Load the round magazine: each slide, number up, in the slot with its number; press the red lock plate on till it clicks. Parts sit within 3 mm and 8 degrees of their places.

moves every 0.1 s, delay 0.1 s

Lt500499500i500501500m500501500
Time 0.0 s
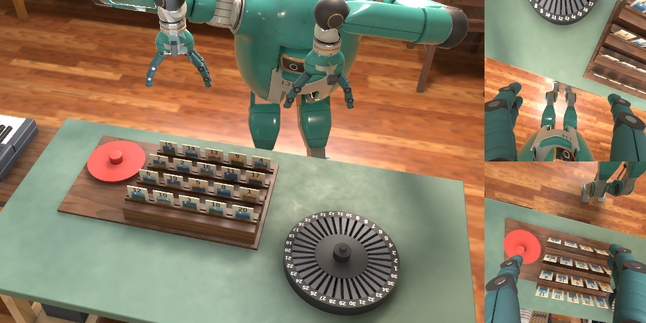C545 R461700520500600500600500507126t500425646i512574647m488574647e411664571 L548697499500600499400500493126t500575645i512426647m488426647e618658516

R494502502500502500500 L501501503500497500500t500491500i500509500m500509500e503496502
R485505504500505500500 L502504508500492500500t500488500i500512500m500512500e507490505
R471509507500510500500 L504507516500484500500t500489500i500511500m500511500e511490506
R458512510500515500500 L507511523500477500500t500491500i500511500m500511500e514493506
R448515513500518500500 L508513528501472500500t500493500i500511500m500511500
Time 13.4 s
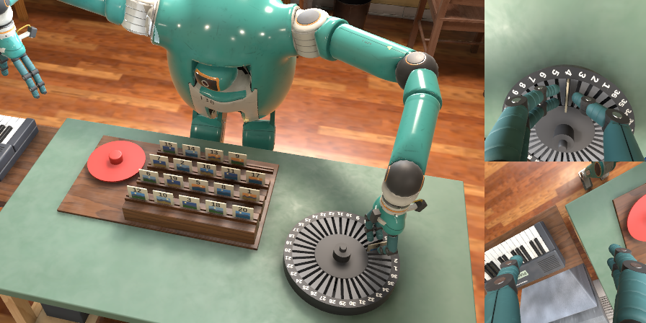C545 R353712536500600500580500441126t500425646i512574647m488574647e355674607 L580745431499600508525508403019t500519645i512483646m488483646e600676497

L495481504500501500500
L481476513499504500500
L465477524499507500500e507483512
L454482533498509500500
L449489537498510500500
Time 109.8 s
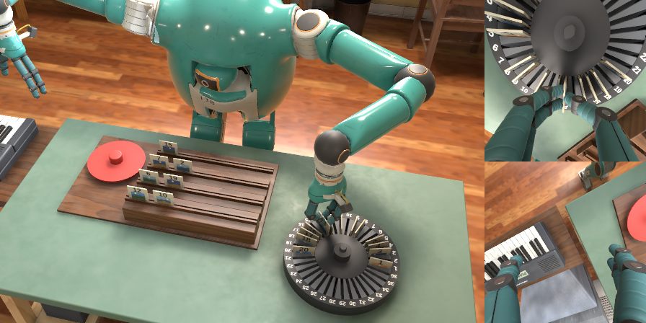C545 R353712536500600500580500441126t500425646i512574647m488574647e355675607 L550742445505600501409505459000t500505644i512492646m488492646e601684496

hold
Lt500485492i500514494m500514494
Lt500499500i500501500m500501500
Lt500501500i500499500m500499500
Lt500502500i500497500m500497500
Lt500503499i500496499m500497499
Lt500509500i500492500m500492500
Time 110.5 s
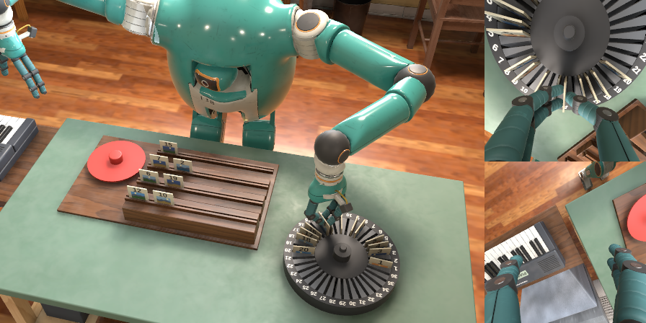C545 R353712536500600500580500441126t500425646i512574647m488574647e355675607 L550742445505600501409505459001t500508645i512490647m488490647e601684496

Lt500510500m500492500
Lm500495500
Li500498500m500498500
hold
L500495500500499500500
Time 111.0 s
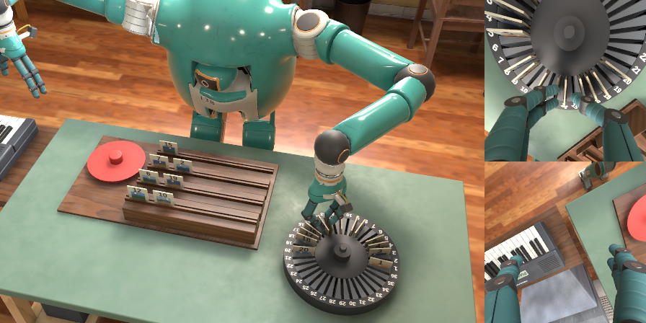C545 R353712536500600500580500441126t500425646i512574647m488574647e355674607 L550741445505600501409505459019t500518645i512483646m488483646e601684496

L498487500
L488481505500496500500
L472481515500492500500e489491492
L457485523500487501500e484493488
L447491528500484501500e478497484
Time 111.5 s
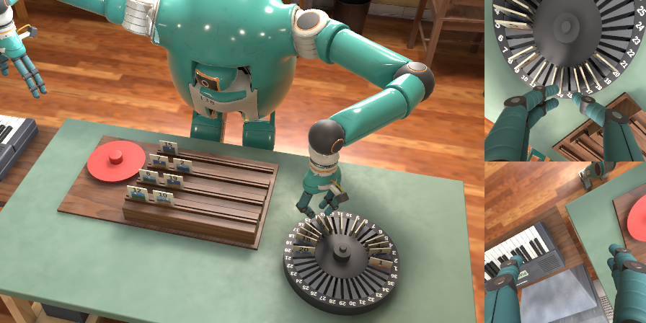C545 R353712535500600500580500440126t500425646i512574647m488574647e355674607 L542734449504600501413504451019t500519645i512482646m488483646e597680493

L443497531500483501500e473502481
L441497530500482501500e468500480
L442500531500482501500
L441499531500482501500
L442500532500482501500
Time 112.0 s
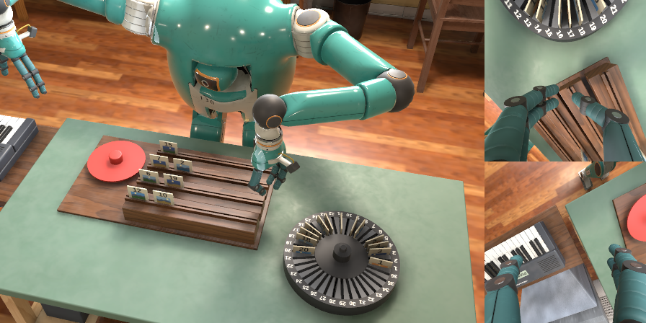C545 R353712535500600500580500440126t500425646i512574647m488574647e355674607 L514732463503600501431503428019t500519645i512482646m488483646e584681485

L442500531500482501500
L442500531499482501500
L442500531499482501500
L444499530499483501500
L447500528500484501500
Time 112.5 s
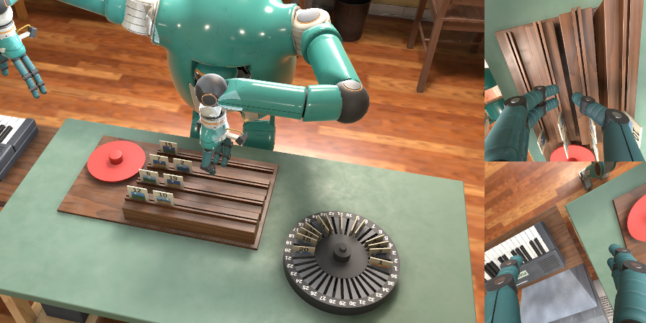C545 R353712535500600501580500441126t500425646i512574647m488574647e355674607 L483732480501600500458501409019t500519645i512482646m488483646e556681477

L457501523500486501500e456494502
L472503516499491501500e471495503
L485502508499495501500e485499502
L495501503
hold
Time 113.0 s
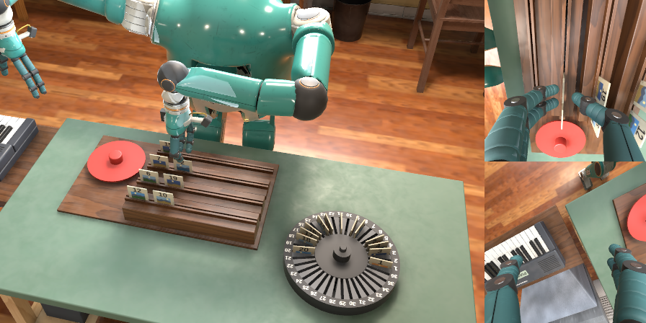C545 R353712536500600500580500440126t500425646i512574647m488574647e355674607 L463733490501600499478499403019t500519645i512482646m488483646e536680477

hold
hold
hold
L500509501t500496500i500505500m500504500
L501517502500501500500
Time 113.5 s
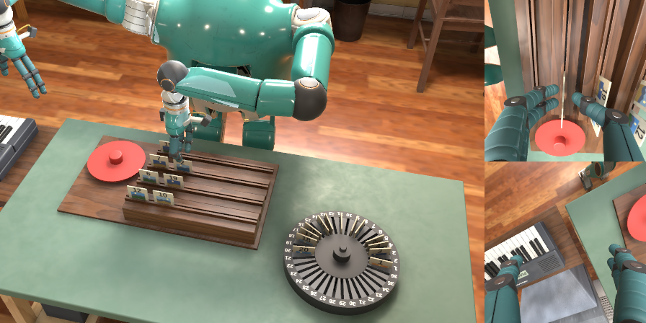C545 R353712536500600500580500441126t500425646i512574647m488574647e355674607 L463734491500600499478499402018t500518645i512483646m488483646e536681477

L501518502
L501513501t500496500i500505500m500504500
L500508500t500496500i500505500m500504500
Lt500496500m500504500
L500500500t500496500i500505500m500504500
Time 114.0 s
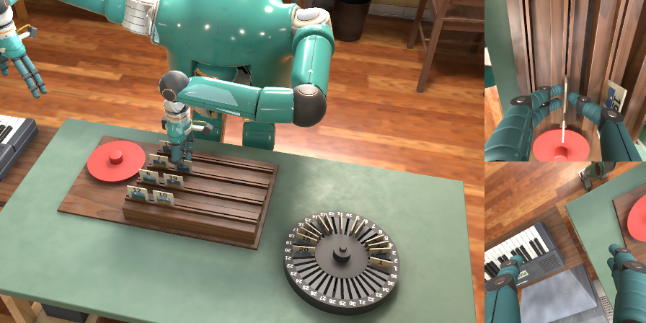C545 R353712536500600500580500441126t500425646i512574647m488574647e355674607 L463740491500600499477499403006t500512645i512490647m488488646e536684477

L500498500t500496500i500505500m500504500
L501489500t500496500i500505500m500504500
L504479497t500501500i500500499m500504500
L518474488501500501500t500494497i500506497m500504498
L535476479501499502500t500482490i500515492m500513493
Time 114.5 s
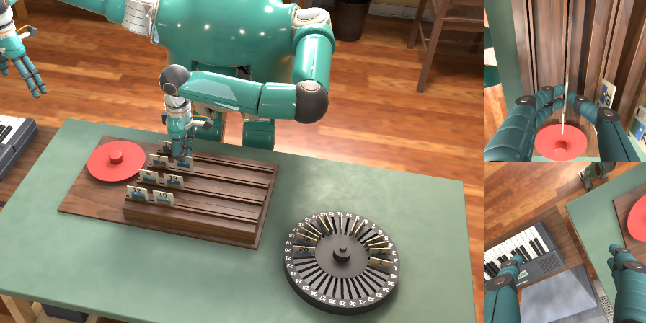C545 R353712536500600500580500440126t500425646i512574647m488574647e355674607 L465734490500600499477499403001t500511646i512493647m488492647e537682477

L549482471501498503500t500471482i500523488m500521488
L556490468502498503500t500469480i500525486m500523487
L558495466502499502500
L559498465502499502500m500523487
L559500465502498502500
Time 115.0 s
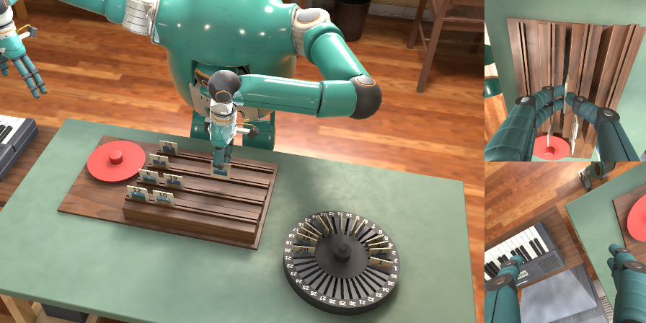C545 R353712536500600500580500441126t500425646i512574647m488574647e355674607 L495727472494600502480501402000t500507644i512494646m488494646e572680480

L559501465501498502500
L559500465501498503500
L559500465501498503500
L558501466501498502500
L558501466501498502500e525495519
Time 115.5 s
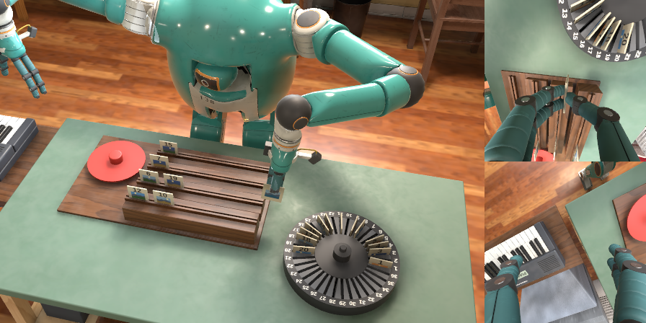C545 R353712536500600500580500441126t500425646i512574647m488574647e355674607 L527727454488599505483503401000t500507644i512494646m488494646e595681492

L559501465501498502500
L559500465501498503500
L559501466501499503500
L559501466501499502500
L558501466501498502500
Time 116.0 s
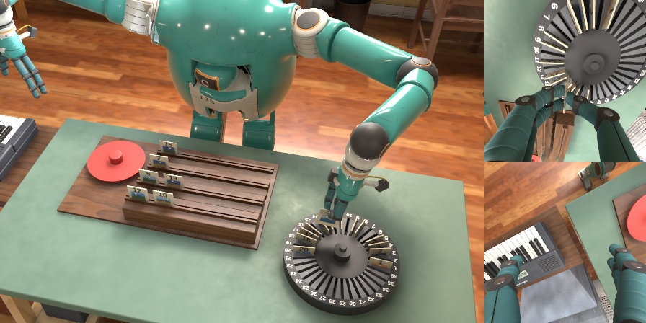C545 R353712536500600500580500441126t500425646i512574647m488574647e355674607 L556727437483598507486504401000t500507644i512494646m488494646e602680498

L556501467501498502500
L548503472501499502500
L537505478500499501500
L522506486
L510506493500500499500
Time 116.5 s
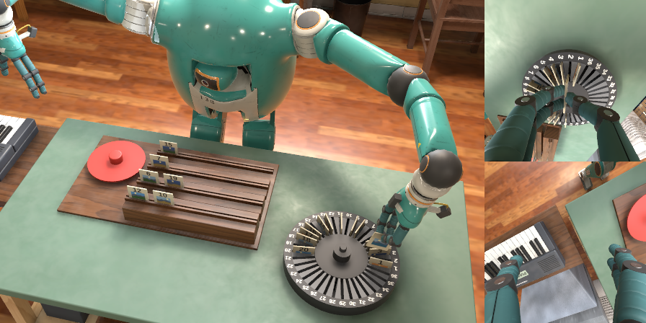C545 R353712535500600500580500440126t500425646i512574647m488574647e355674607 L581729423477597508489506401000t500507644i512494646m488494646e596682493

L503504498
hold
hold
hold
hold
hold
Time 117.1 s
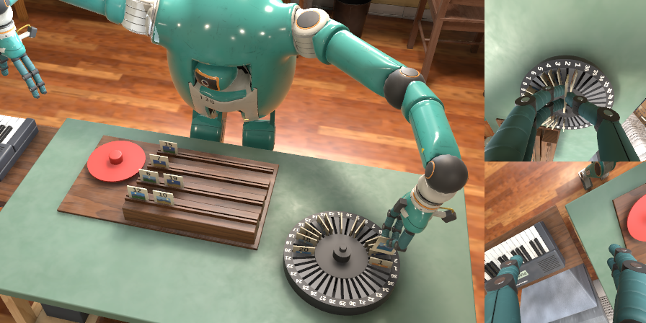C545 R353712536500600500580500441126t500425646i512574647m488574647e355674607 L583730422478597508488506401000t500507644i512494646m488494646e594683491

hold
L499509501500499500500
L499516502
L500517501500499500500
L501512500
L501510500500500499500
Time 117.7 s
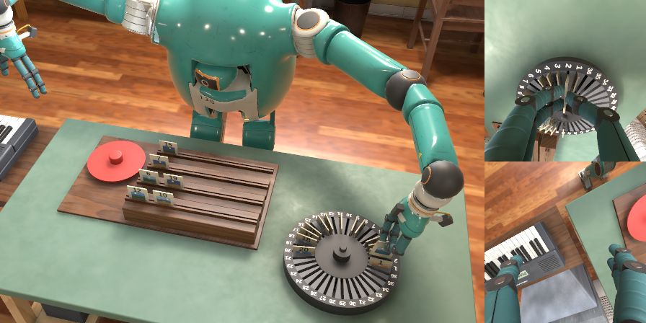C545 R353712535500600500580500441126t500425646i512574647m488574647e355674607 L582735422478597508490506401000t500507644i512494646m488494646e595685492

L501507500500500497500
L498507500499500493500
L495507500499500489500
L493507501498500486500
L493506501498500487500
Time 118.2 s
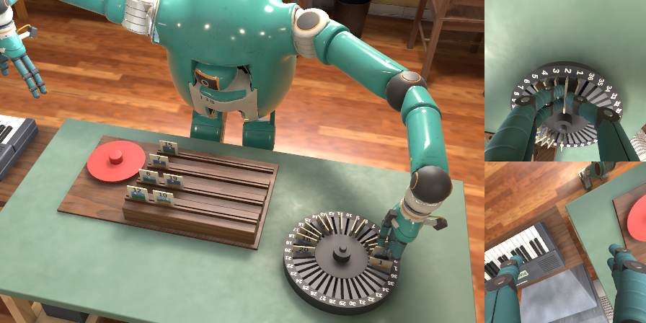C545 R353712536500600500580500441126t500425646i512574647m488574647e355674607 L582740422488599508490506401000t500507644i512494646m488494646e596686492

L496503500499500492500
Lt500472481m500524486
hold
hold
Lt500485492i500513494m500513494
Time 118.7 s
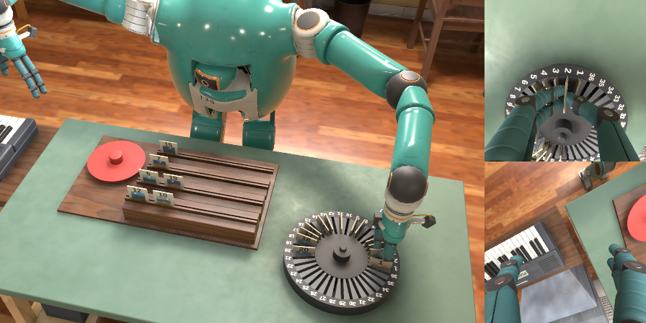C545 R353712536500600500580500441126t500425646i512574647m488574647e355674607 L580741422501600506491506401000t500507644i512494646m488494646e595686492

Lt500500501i500501500m500501500
Lt500502500i500499500m500499500
Lt500502500i500497500m500497500
Lt500503499i500496499m500496499
Lt500507500i500490500m500492500
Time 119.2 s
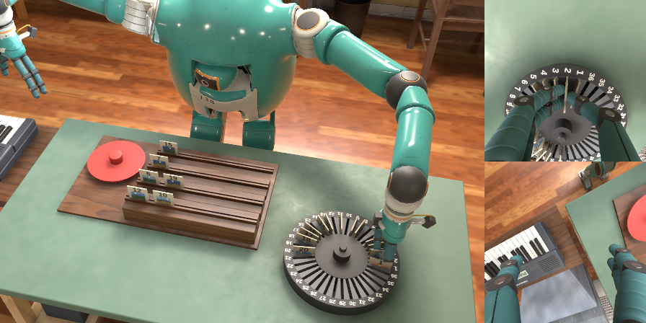C545 R353712536500600500580500441126t500425646i512574647m488574647e355674607 L580741422500600506491506401003t500511645i512491646m488491646e595686492

Lt500508500m500492500
Lm500494501
Lt500507501i500497500
Lt500506502
L499495500t500505502m500499500
